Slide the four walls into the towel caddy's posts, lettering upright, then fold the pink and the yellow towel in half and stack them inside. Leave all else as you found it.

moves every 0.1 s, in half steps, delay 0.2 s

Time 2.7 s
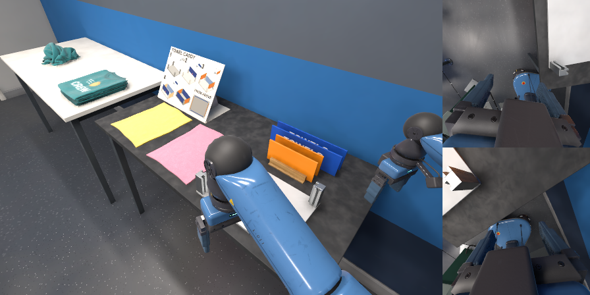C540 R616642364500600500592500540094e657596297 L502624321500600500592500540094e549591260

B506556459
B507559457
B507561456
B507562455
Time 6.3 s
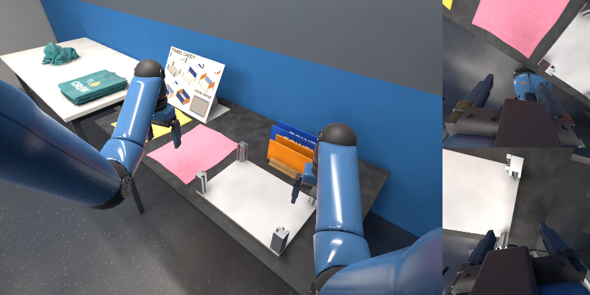C540 R563642356500600500593500463094e544596279 L452624407500600500593500463094e442591330

B533541474
B534543473
B536543472
B537544472
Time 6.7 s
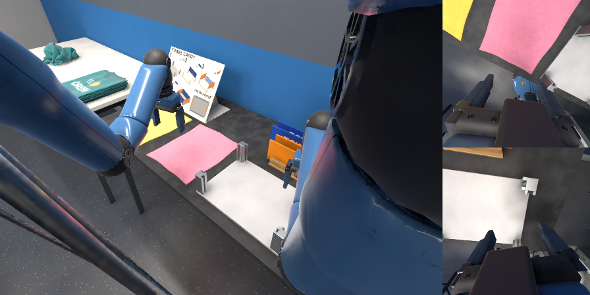C540 R559642372500600500589500455094e532596297 L453624432500600500589500455094e436591358

B537545472
B536545472
B536544472
B536543472
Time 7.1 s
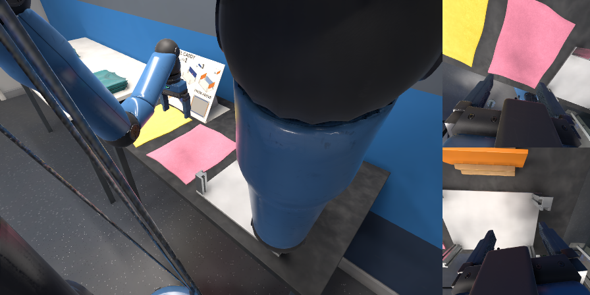C540 R557642385500600500585500448094e526596311 L456624453500600500586500448094e434591378

B535542473
B533540474
B532539475
B530537477
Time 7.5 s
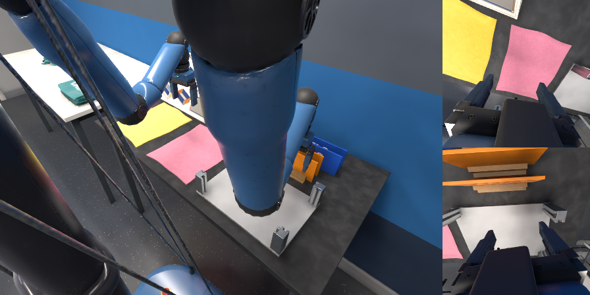C540 R556642400500600500581500441094e519596329 L461624477500600500581500441094e433591403

B527534479
B525531480
B523528482
B520524484
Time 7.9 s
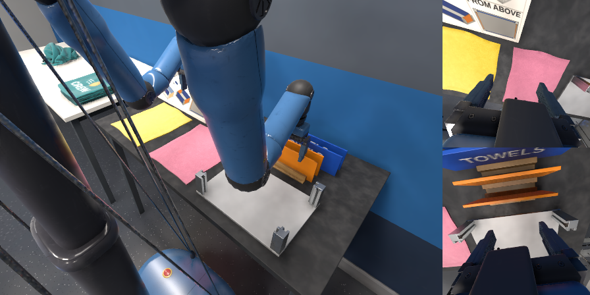C540 R557642412500600500576500435094e514596344 L467625495500600500577500436094e433591425

B516520487
B513517490
B510513492
B507508495
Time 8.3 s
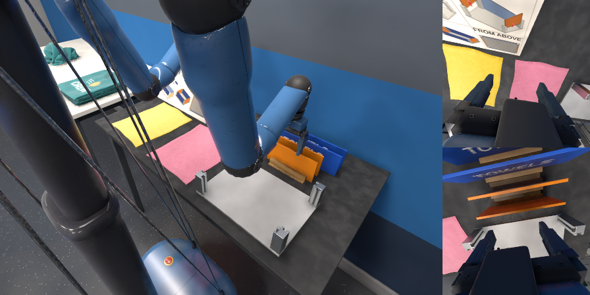C540 R557642420500600500573500432094e511596355 L472625507500600500573500432094e435591439

B503504498
hold
hold
hold
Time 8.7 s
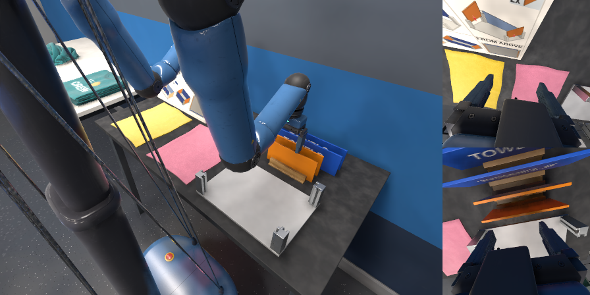C540 R558642422500600500572500431094e511596359 L473625511500600500573500431094e436591445

hold
hold
R501500503500498500460 L500502500500500500460
R508498507500488500460 L507502492500500500460
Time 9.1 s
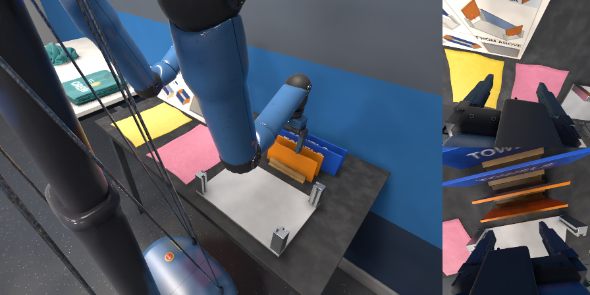C540 R558642422500600500572500431094e511596358 L473624510500600500573500431094e436591444

R518496514500474500460 L514502482500500500460
R530492523500458500500 L522504472
R538492529500446500460 L530506463500500500460
R543492533500440500460 L538508455500500500465
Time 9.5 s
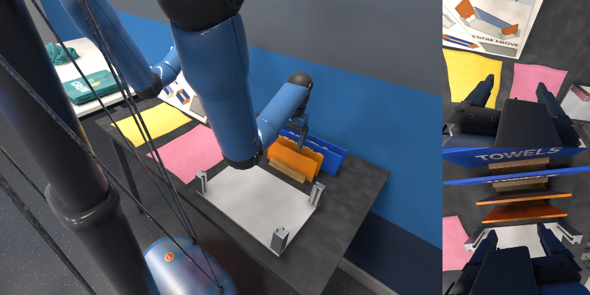C540 R560642424500600500582500442078e512595360 L475625508500600500573500431084e436592443

R542492535500438500469 L541508452
R542490535500438500500 L543508448
R540490534501438498500 L541510448
R540490534501438498500 L541508448
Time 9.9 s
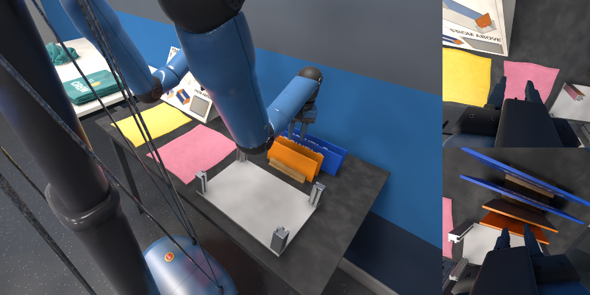C540 R569640432499600500599500485026e519590369 L484627498500600501573501431042e437593438

R541490532500440500500 L540508449498498499500
R542490535500440500500 L538508455
R542492535500438500500 L533508462
R541492532503440499500 L523508470
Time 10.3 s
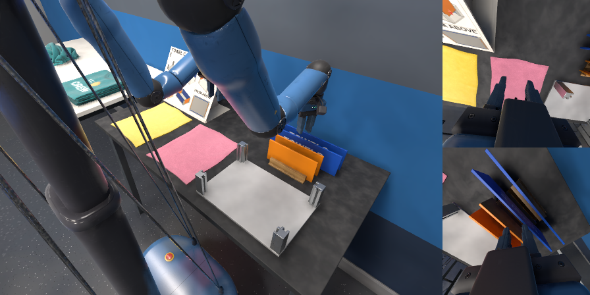C540 R579638439500600500595500531026e527584377 L493629487500600500573500432042e439594434

R535492530503446499500 L515508480
R524496521500460500500 L509508489
R514502512500476500500 L503508497
R508508507 L500506500
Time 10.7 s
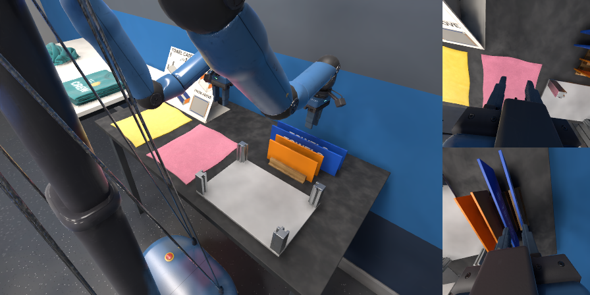C540 R587637446500600500573500568026e535575385 L498631481500600500573500432042e440594431

R501508503 L498504499
R500504500
hold
L500500500
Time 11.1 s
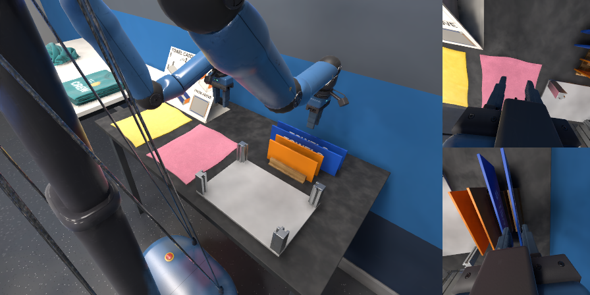C540 R588638448500600500568500573026e537572387 L498632481500600500573500432042e440595431

hold
R500502500
R500510500e500510500 L500508500e500510500
R500522500e498526499 L500524500e500524500
R498538499500498500500e498538499 L500538500e500538500
R500548500e500542500 L500548500e499542497
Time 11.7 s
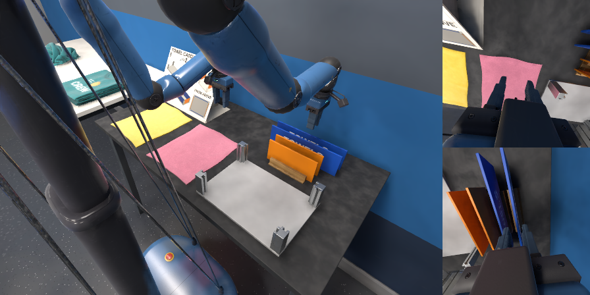C540 R588640448500600500568500573026e537573387 L498633481500600500573500432042e440595431

R500552500e500540500 L500552500e499544497
R500546500e500540500 L500546500e499542497
R500538500e500540500 L500538500e500540500
R500536500e500540500 L498536499e500540500
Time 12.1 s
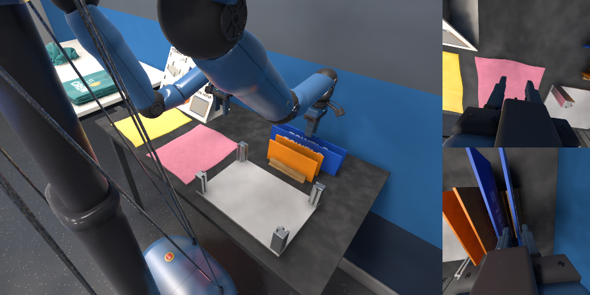C540 R588650448500600500568500573026e537581387 L498644481500600500573500432042e439604431

R500532500e498540499 L498532499e500540500
R500524500e498540499 L500524500e502536501
hold
hold
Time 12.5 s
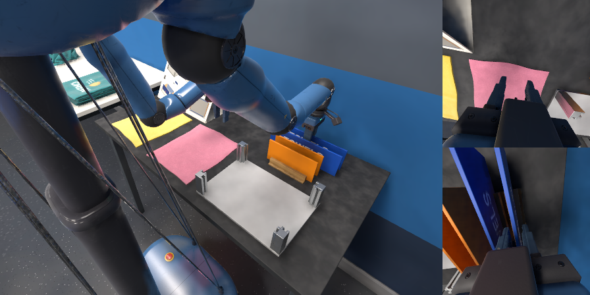C540 R588658448500600500568500573026e537590387 L498652481500600500573500432042e439613431

hold
hold
hold
R500508500
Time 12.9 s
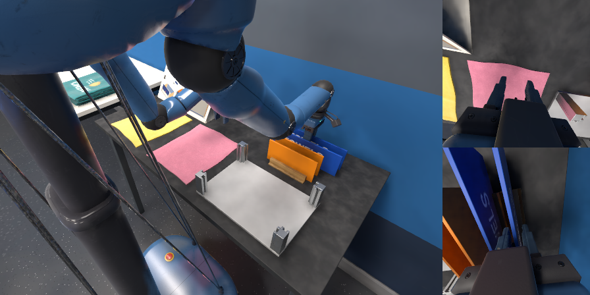C540 R588659448500600500568500573026e537593387 L499653481500600500573500432042e440615431

R500514500
R502516501
R502514501500500500474
R500508500
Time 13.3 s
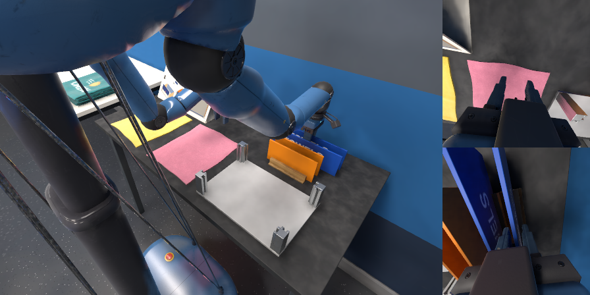C540 R588661448500600500568500573026e537593387 L498653481500600500573500432042e440615431

R500504500
hold
hold
hold
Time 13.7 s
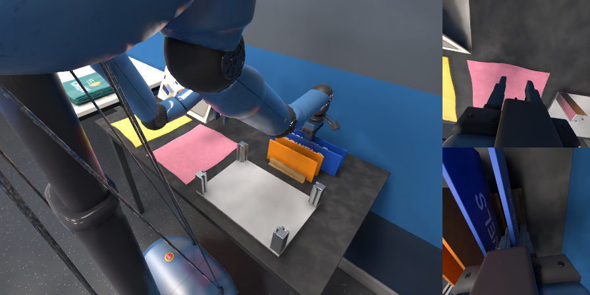C540 R589663448500600500568500573010e538592388 L498653481500600500573500432042e440615431

hold
R499496497 L499496497
R499484497e498486499 L499484497e500484500
R500468500e500466500 L500468500e500466500
R500452500e499456502 L500454500e502458501
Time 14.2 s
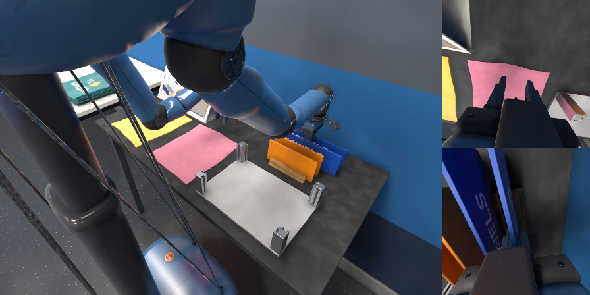C540 R589663448500600500568500573010e538592387 L498653481500600500573500432042e440615431

R500446500e498460499 L498448499e502458501
R500450500e498462499 L498452499e502460501
R498458499e498462499 L500460500e500462500
R500460500e498462499 L500462500e500460500
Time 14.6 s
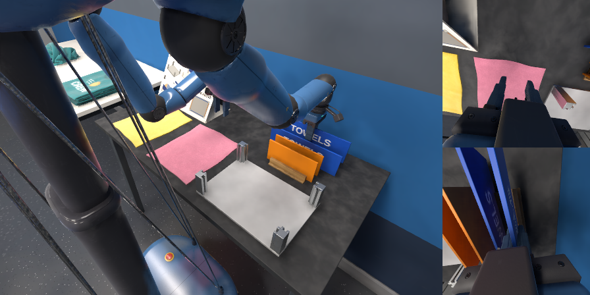C540 R589652448500600500568500573010e537584387 L498642481500600500573500432042e440607431

R500462500e500460500 L500462500e500460500
R500466500e499458502 L498466499e499460497
R500478500e501464503 L498480499e497468497
hold
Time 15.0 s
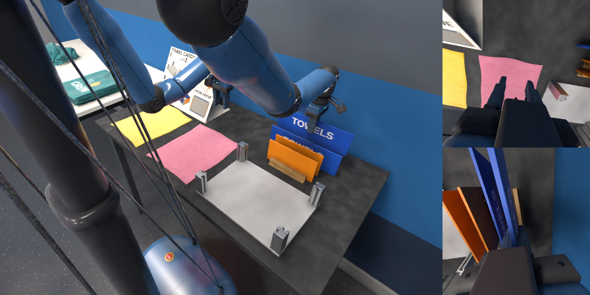C540 R589644448500600500568500573010e537576387 L499634481500600500573500432042e440599431

hold
hold
hold
hold
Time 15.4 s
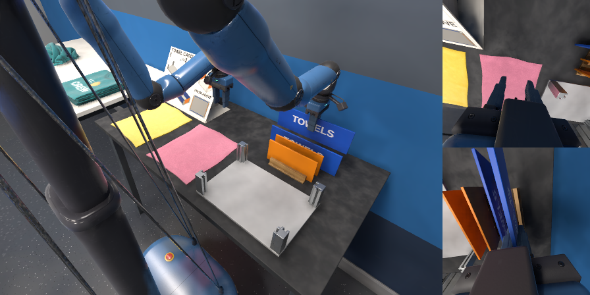C540 R589643448500600500568500573010e538571388 L498632481500600500573500432042e440595431

R496478498
R492460493
R470460473
R448472448498500499500
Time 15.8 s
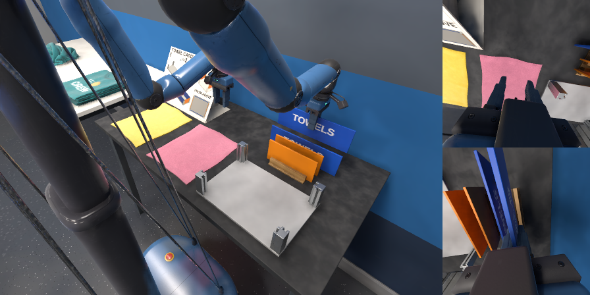C540 R589640448500600500568500573010e537572387 L498632481500600500573500432042e440595431

R432486433
R426496428498502499500
R426500428496502498500
R426500428496500498500
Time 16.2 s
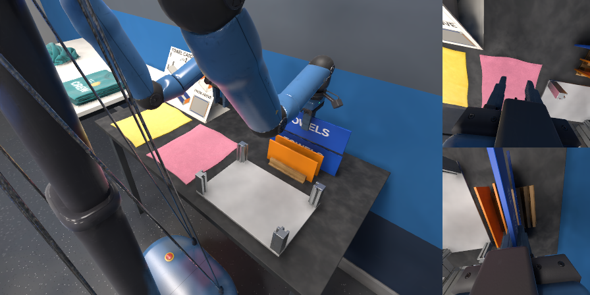C540 R577634436501600500568499573010e528584377 L498632481500600500573500432042e440595431

R426500428
R427502429498500499500
R432502433
R440504441
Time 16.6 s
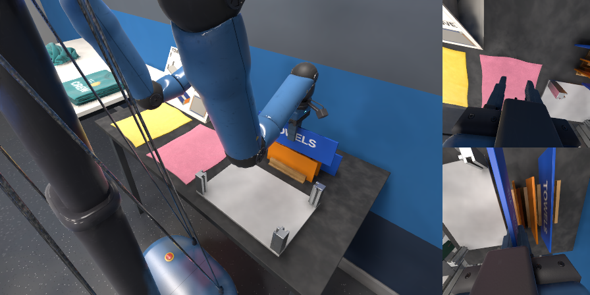C540 R559634418503600499568499573010e510596358 L498632481500600500573500432042e440595431

R461512463
R482518482
R493516495498500499500 L502500501
R498512499
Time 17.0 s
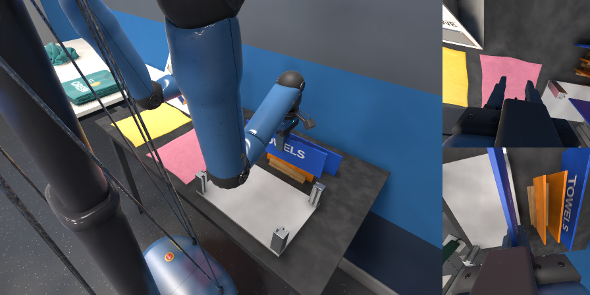C540 R550636410503600498568499573010e503599349 L498632481500600500573500432042e440595431

hold
hold
hold
hold
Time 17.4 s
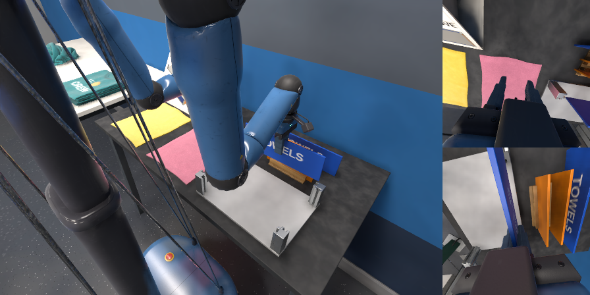C540 R550638409503600497568500573010e502599348 L499632481500600500573500432042e440595431

hold
hold
R500498500
hold
hold
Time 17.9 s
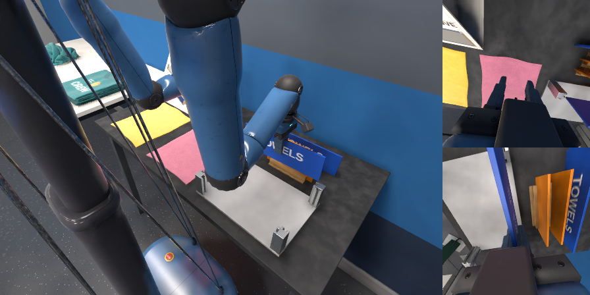C540 R550638409503600498568500573010e502599348 L499632481500600500573500432042e440595431

R498508499
R498516499499500502500
R497514503
R496510505
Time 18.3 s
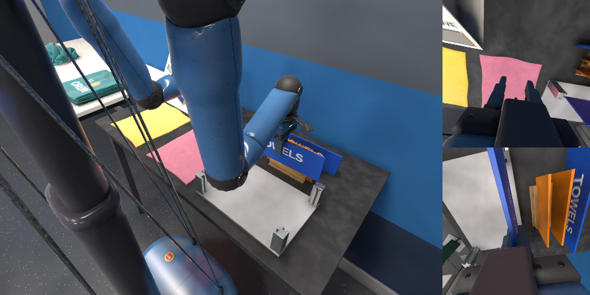C540 R549640409503600497568500573010e502599348 L499632481500600500573500432042e440595431

R497512503
R497518501502500501500
R501524498505500504500
R502532496506498507500
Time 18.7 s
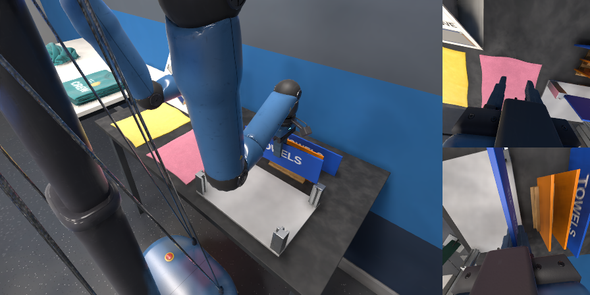C540 R549643410502600498569500573010e502599347 L499632481500600500573500432042e440595431

R501546498
R498558499500500500500
R499558497
R501552498
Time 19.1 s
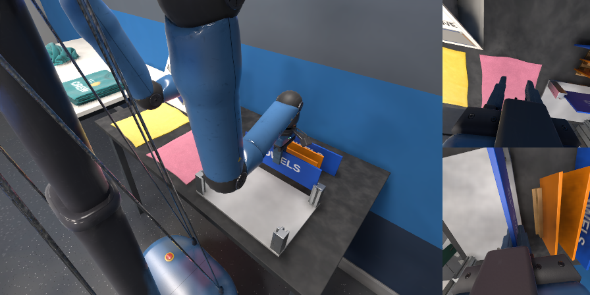C540 R550652410499600500568500573010e502599346 L498632481500600500573500432042e440595431

R500536500
R498520499
R498508499
hold
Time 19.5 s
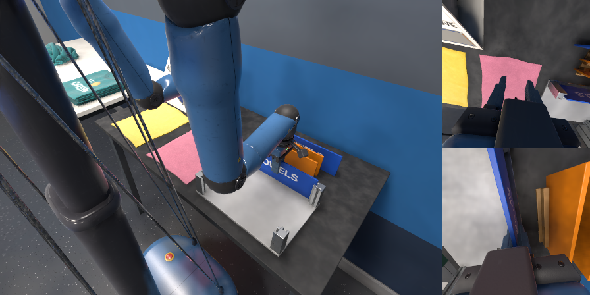C540 R550662409500600500568500573010e501599346 L499632481500600500573500432042e440595431

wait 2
R500502500500500500516
R500500500
R500498500
hold
R500496500
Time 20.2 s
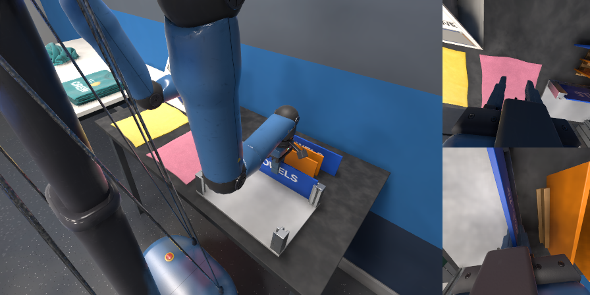C540 R550662409500600500568500573010e501599346 L498632481500600500573500432042e440595431

R500490500
R498474499
R498454499
R500430500
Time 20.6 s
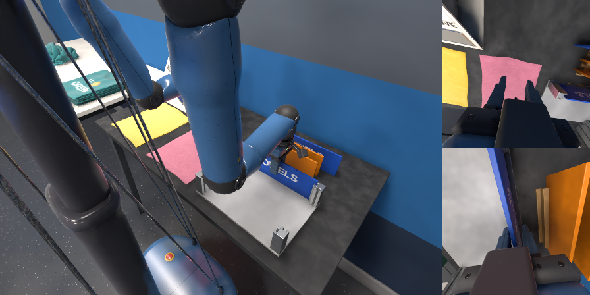C540 R550661409500600500568500573026e501599346 L499632481500600500573500432042e440595431

R505412504
R526420521
R547440539
R561460551
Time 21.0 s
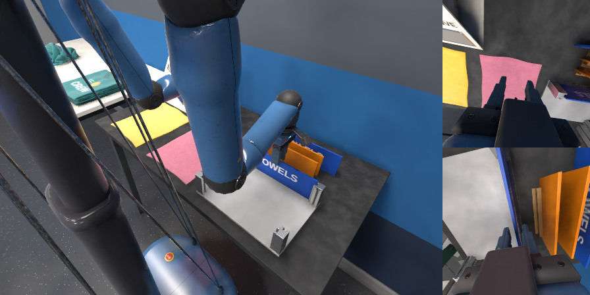C540 R550647410500600501568500573026e502599346 L498632481500600500573500432042e440595431

R562476554
R546492541
R527500524
R511504509
